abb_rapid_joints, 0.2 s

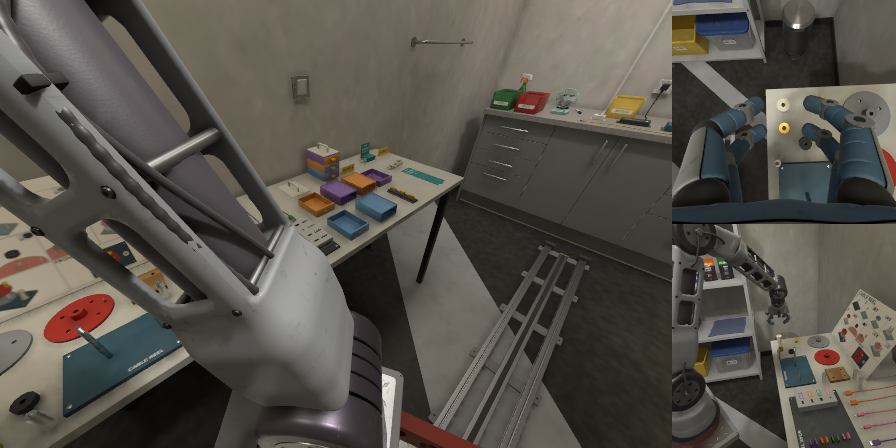R joints -9 17 116 49 33 3, 834 192 186, 29 47 -84, 85 -53 0, 43, tips 18 -29 147, 18 30 146, -18 30 146, -18 -30 147. Torso joints 352. Base. Head -73 36. Camera 257 107 539, 24 -77 -59, -96 -29 0
MoveAbsJ [-9.3,17.5,115.9,48.9,33.2,2.8], vmax, fine, tool0;
g_MoveTo 43.1;
Set_thumb [18.4,-29.5,146.6];
Set_index [18.4,29.6,146.5];
Set_middle [-18.4,29.6,146.5];
Set_ring [-18.4,-29.6,146.5];
Set_torso [352.3];
Set_base [0.0,0.0,0.0];
Set_head [-73.0,36.4];

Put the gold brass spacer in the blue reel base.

MoveAbsJ [-9.4,16.0,116.5,47.8,33.7,4.1], vmax, fine, tool0;
g_MoveTo 43.5;
Set_thumb [18.4,-29.7,146.6];
Set_index [18.4,29.9,146.6];
Set_middle [-18.4,29.9,146.6];
Set_ring [-18.4,-29.9,146.6];
Set_torso [328.6];
Set_base [-0.2,0.0,0.0];
